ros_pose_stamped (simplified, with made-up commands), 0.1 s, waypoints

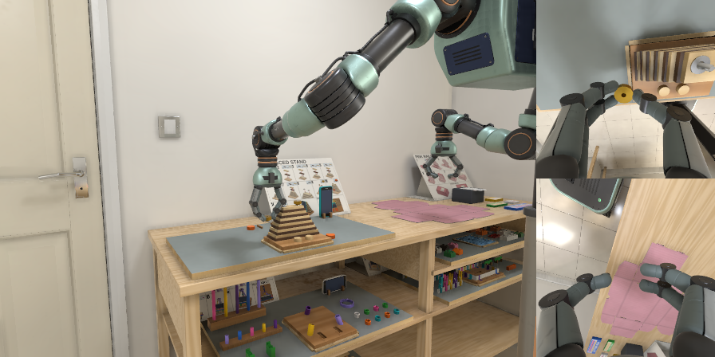R 422 -229 192, 0 0 -100, 87 50 0, 35, tips 0 -26 130, 12 26 131, -12 25 131. L 385 517 119, 0 1 -100, -2 -100 -1, 18, tips 0 17 145, 12 -18 147, -12 -18 146. Base. Camera -496 835 326, 93 -34 -10, -34 -94 -2
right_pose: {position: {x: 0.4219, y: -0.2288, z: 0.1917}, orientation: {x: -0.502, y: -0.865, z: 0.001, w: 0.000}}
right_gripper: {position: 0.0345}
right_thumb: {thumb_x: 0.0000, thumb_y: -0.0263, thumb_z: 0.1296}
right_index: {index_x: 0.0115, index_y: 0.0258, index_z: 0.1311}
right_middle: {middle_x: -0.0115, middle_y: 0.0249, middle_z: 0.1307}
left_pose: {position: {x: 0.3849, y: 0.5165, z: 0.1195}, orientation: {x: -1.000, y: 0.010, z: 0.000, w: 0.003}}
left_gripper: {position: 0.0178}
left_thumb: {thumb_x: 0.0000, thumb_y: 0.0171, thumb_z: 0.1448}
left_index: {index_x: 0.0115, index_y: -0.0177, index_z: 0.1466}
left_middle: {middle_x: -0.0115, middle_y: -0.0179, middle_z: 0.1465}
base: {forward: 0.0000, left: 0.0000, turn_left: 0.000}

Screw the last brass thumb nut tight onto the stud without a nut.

right_pose: {position: {x: 0.4216, y: -0.2293, z: 0.1917}, orientation: {x: -0.505, y: -0.863, z: 0.001, w: 0.000}}
right_gripper: {position: 0.0346}
right_thumb: {thumb_x: 0.0000, thumb_y: -0.0262, thumb_z: 0.1296}
right_index: {index_x: 0.0115, index_y: 0.0253, index_z: 0.1310}
right_middle: {middle_x: -0.0115, middle_y: 0.0249, middle_z: 0.1306}
left_pose: {position: {x: 0.4071, y: 0.4850, z: 0.1542}, orientation: {x: -0.958, y: -0.287, z: 0.001, w: 0.003}}
left_gripper: {position: 0.0037}
left_thumb: {thumb_x: 0.0000, thumb_y: 0.0062, thumb_z: 0.1407}
left_index: {index_x: 0.0115, index_y: -0.0087, index_z: 0.1437}
left_middle: {middle_x: -0.0115, middle_y: -0.0091, middle_z: 0.1438}
base: {forward: 0.0002, left: 0.0006, turn_left: 0.000}
